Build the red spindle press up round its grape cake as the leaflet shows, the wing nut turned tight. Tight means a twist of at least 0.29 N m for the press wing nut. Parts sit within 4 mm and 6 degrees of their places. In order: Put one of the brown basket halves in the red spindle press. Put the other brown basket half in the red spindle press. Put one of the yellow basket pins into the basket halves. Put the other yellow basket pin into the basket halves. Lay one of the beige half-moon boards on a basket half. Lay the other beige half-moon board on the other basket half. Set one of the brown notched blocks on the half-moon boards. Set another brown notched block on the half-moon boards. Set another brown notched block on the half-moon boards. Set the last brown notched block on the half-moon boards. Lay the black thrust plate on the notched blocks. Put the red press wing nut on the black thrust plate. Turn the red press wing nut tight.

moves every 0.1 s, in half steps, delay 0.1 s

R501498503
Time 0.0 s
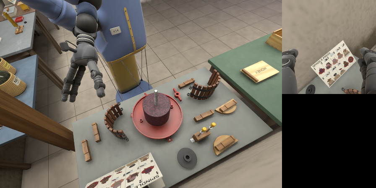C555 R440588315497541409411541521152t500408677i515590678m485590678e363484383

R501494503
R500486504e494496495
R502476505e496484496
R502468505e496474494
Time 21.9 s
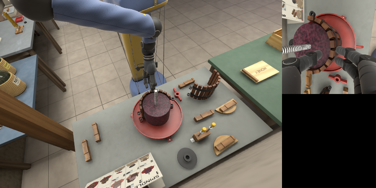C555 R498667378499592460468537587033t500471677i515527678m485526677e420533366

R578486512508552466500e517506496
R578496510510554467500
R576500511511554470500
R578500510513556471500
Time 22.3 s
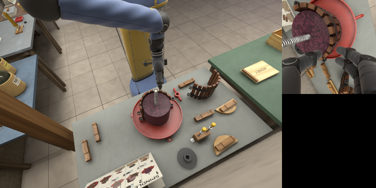C555 R514665380506593465512535593034t500471677i515527678m485527678e425533365

R578500510515556471500
R578502510516556474500e528522497
R579502508517556477500
R581500509518556479500
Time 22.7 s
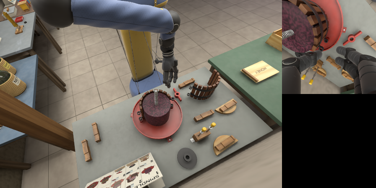C555 R533666382511595472560516579034t500471677i515527678m485527678e435539364

R579502508520556480500
R579502508521556483500
R579502508522558485500e541526501
R579502508521558487500
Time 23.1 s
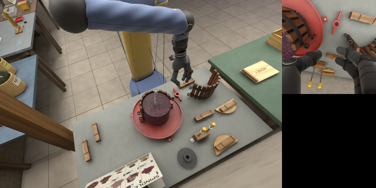C555 R548667383513597480585499552034t500471677i515527678m485527678e442544364

R581502509522558490500
R581502509523558493500
R579504508524558495500
R580504507525558498500e554536511
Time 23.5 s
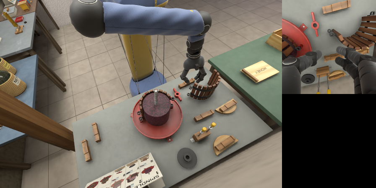C555 R565668385513599491599488510034t500471677i515527678m485527678e454550365

R577504508526558500500e560532513
R577504508527556503500e565532515
R577506508528556506500
R578504506528556510500e580518522
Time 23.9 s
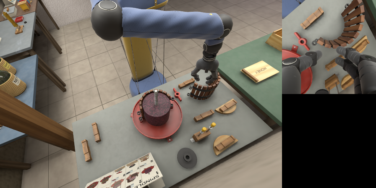C555 R584670386511599508591494460034t500471677i515527678m485527678e471559369

R576504507529554515500e594494526
R576502507527552518500e606480531
R571506507526550520500e606496537
R563512506524544519500e604502541
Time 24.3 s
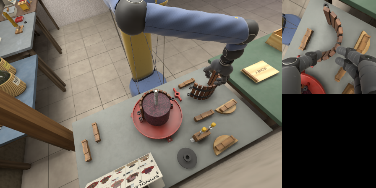C555 R597671388505597524572513432034t500471677i515527678m485527678e487557374

R551520503521536518500e596510544
R532530501512522512500
R514536502506510507500
R503524503
